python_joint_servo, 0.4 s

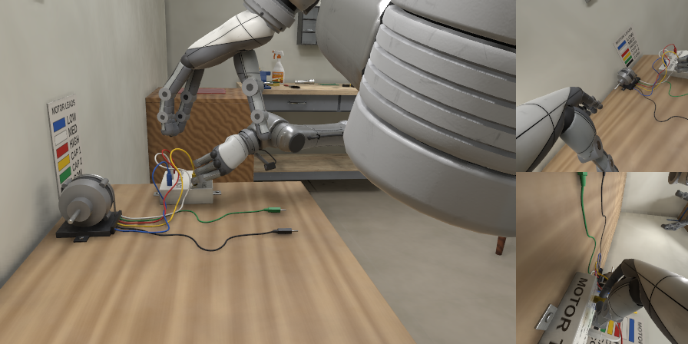R joints 38 51 -45 104 54 -25 -60, 758 -182 854, 87 8 -49, -6 100 5, 0, tips 18 39 122, 19 61 123, 7 48 68, -11 47 59. L joints 71 63 -48 133 65 -97 79, 582 183 1057, 0 0 -100, -100 0 0, 104, tips 9 10 133, 25 -112 135, 6 -113 135, -11 -113 131. Torso joints 634. Camera 429 696 1157, 18 -94 -29, -98 -20 2
right.servo_j([0.667, 0.885, -0.785, 1.810, 0.935, -0.434, -1.045])
right.gripper.move(0.000)
right.move_thumb(0.018, 0.039, 0.122)
right.move_index(0.019, 0.061, 0.123)
right.move_middle(0.007, 0.048, 0.068)
right.move_ring(-0.011, 0.047, 0.059)
left.servo_j([1.245, 1.108, -0.831, 2.330, 1.131, -1.698, 1.381])
left.gripper.move(0.104)
left.move_thumb(0.009, 0.010, 0.133)
left.move_index(0.025, -0.112, 0.135)
left.move_middle(0.006, -0.113, 0.135)
left.move_ring(-0.011, -0.113, 0.131)
torso.move(0.634)

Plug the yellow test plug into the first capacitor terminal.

right.servo_j([0.667, 0.884, -0.787, 1.806, 0.935, -0.434, -1.047])
right.gripper.move(0.002)
right.move_thumb(0.018, 0.037, 0.122)
right.move_index(0.019, 0.063, 0.123)
right.move_middle(0.007, 0.048, 0.067)
left.servo_j([1.245, 1.107, -0.831, 2.329, 1.130, -1.698, 1.380])
